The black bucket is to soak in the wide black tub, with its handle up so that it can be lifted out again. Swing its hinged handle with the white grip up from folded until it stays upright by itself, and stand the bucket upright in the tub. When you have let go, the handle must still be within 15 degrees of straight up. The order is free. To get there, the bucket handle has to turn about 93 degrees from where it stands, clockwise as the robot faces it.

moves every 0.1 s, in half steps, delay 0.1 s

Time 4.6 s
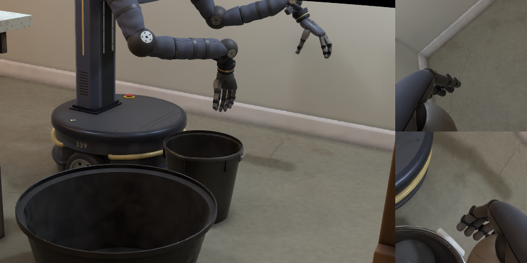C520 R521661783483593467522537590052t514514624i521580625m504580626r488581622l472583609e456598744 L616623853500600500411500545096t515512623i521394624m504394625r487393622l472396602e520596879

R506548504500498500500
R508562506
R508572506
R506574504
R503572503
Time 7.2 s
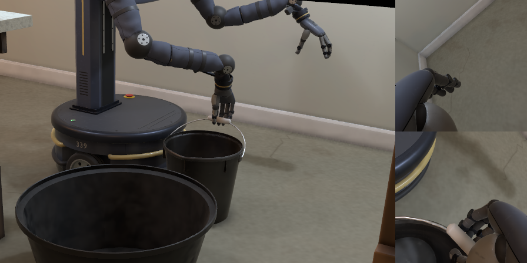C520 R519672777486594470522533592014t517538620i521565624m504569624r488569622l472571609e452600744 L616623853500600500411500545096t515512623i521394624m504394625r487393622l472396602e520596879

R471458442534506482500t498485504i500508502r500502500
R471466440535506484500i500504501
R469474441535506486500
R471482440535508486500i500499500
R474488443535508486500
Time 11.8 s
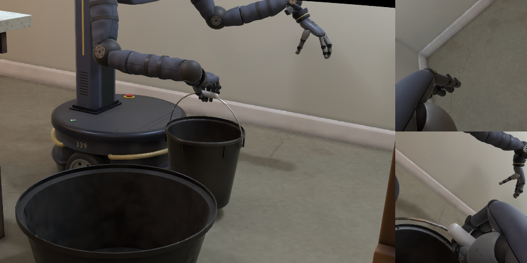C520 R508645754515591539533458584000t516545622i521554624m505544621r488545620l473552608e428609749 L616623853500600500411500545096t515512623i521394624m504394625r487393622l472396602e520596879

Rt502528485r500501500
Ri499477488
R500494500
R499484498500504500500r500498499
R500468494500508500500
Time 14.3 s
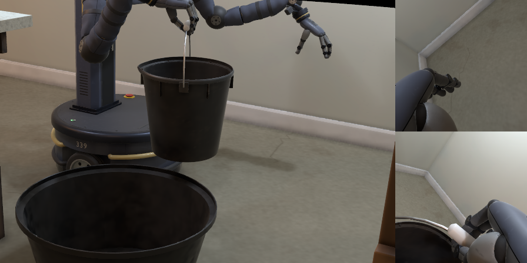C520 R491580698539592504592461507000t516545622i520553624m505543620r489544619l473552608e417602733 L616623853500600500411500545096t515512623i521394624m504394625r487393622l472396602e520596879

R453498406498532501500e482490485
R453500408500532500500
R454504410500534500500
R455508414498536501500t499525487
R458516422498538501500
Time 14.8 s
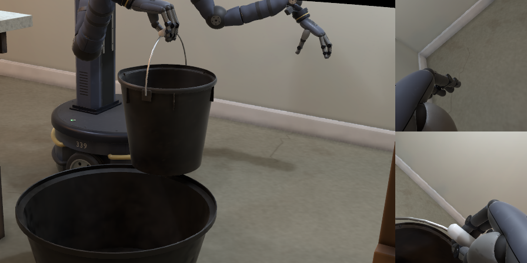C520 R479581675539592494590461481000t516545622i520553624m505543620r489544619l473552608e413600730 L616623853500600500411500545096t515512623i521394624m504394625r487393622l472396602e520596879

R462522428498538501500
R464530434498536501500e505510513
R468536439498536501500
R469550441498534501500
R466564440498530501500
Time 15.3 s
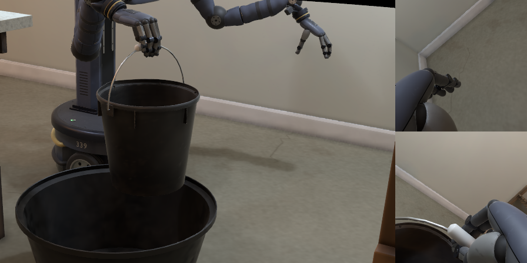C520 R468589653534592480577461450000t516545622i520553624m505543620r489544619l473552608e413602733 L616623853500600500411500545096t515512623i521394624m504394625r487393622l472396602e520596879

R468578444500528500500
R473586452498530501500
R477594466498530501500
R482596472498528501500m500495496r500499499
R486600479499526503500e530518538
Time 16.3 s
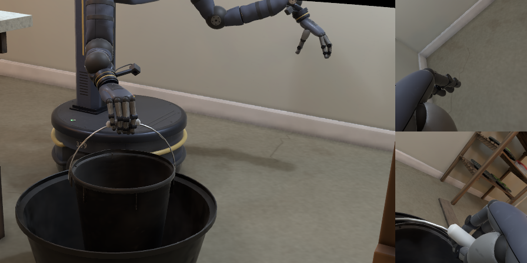C520 R456638635520592467544461419000t515545622i521553624m504543619r489544618l472552608e422609748 L616623853500600500411500545096t515512623i521394624m504394625r487393622l472396602e520596879

R497548497500512500500
R499536498500506500500
R500530500
R500530500
R500528500
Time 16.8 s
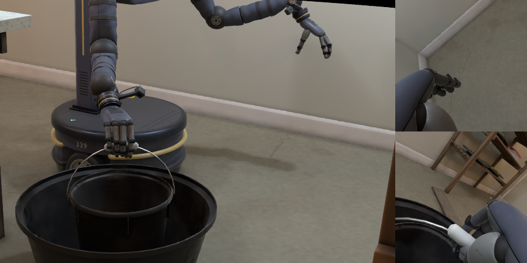C520 R456652634517592465536461415000t515545622i521553624m504543619r489544618l472552608e424609748 L616623853500600500411500545096t515512623i521394624m504394625r487393622l472396602e520596879

R500524500
R501512502
hold
hold
hold
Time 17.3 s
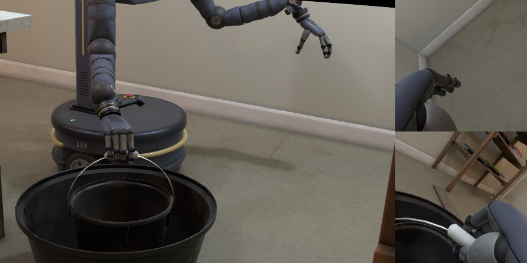C520 R456657634517592465536461415000t516543622i521554625m504543620r489544618l472552609e423609747 L616623853500600500411500545096t515512623i521394624m504394625r487393622l472396602e520596879

R500500500t500513494i499488495m501497498l501499500
Rt500499500i500499500m500499500l500500501
Rt500499500i500501500m500502500r500502500l500501500
Rt500498500i500502500m499503500r500503500l500502500
Rt499497500i500503500m499505500r500505500l499504499
Rt499489501i500508500m498512502r499509501l499509500
Rt499478502i500518500m498523504r498520503l500518501
Rt499473502i500524501m499525505r499529503l500523502
Rt500480501i500517500m500519503r500522502l500516501
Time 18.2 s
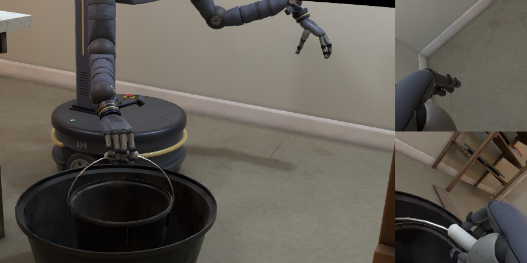C520 R456657634517592465536461415022t515528624i521569625m502561622r487560620l471567609e423609747 L616623853500600500411500545096t515512623i521394624m504394625r487393622l472396602e520596879

Ri500508500m502515502r501513501l501512499
Rt500496500m502510501r500508500l501507499
Rt500498500r500505500
hold
hold
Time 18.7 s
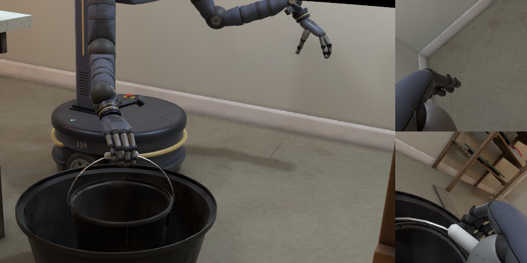C520 R456657634517592465536461415054t515512624i521581625m504582625r487582622l472584609e423609747 L616623853500600500411500545096t515512623i521394624m504394625r487393622l472396602e520596879

R499494503
R498484505e512504511
R494468513e514506521
R492450520e507508527
R488432521
R490418518
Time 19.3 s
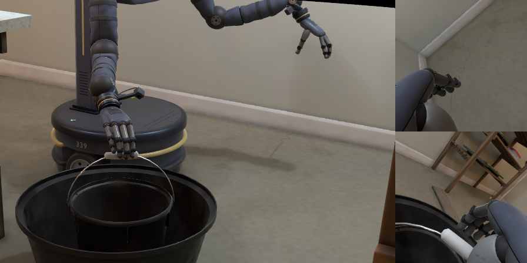C520 R454649637517592465536461415055t515512624i521581625m504582625r487582622l472585609e425611753 L616623853500600500411500545096t515512623i521394624m504394625r487393622l472396602e520596879

R494414513
R497418510
R499432503
R500452500e512496492
R500472500
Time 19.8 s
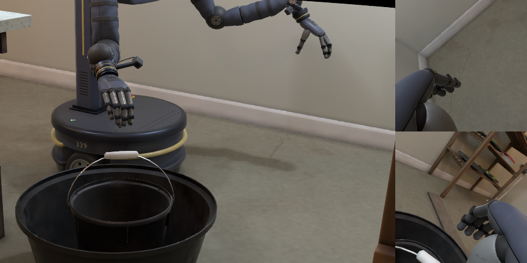C520 R453629640517592465536461415055t515512624i521581625m504582625r487582622l472585609e426611754 L616623853500600500411500545096t515512623i521394624m504394625r487393622l472396602e520596879

hold
hold
hold
hold
hold
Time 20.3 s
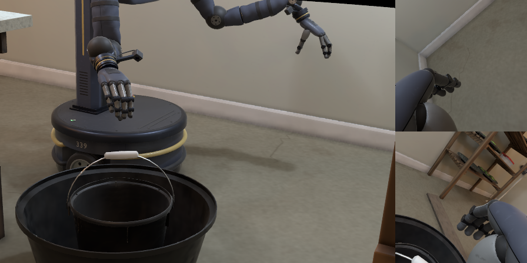C520 R453626640517592465536461415055t515512624i521581625m504582625r487582622l472585609e427610753 L616623853500600500411500545096t515512623i521394624m504394625r487393622l472396602e520596879

hold
hold
hold
hold
hold
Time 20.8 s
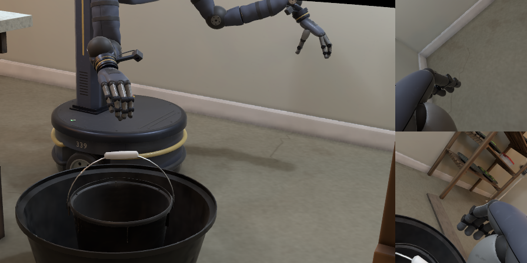C520 R453626640517592465536461415055t515512624i521581625m504582625r487582622l472585609e427610753 L616623853500600500411500545096t515512623i521394624m504394625r487393622l472396602e520596879

done
